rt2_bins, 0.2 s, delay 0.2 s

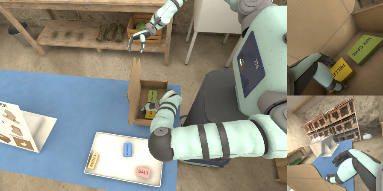R 512 -154 1065, 5 91 -41, 100 -7 -3, 35, tips 12 15 105, 18 63 105, 3 63 106. L 418 50 821, 0 0 -100, -100 -3 0, 54, tips 13 -7 105, 18 -73 105, 3 -73 106. Base. Camera 357 384 1616, 13 -47 -87, -99 -14 -7

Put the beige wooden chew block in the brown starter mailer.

0 128 128 128 128 128 128 144 128 128 128 128 128 128 128 128 128 128 136 158 128 128 128 51 128 129 128 128 128 128 128 128 128 128 128 128
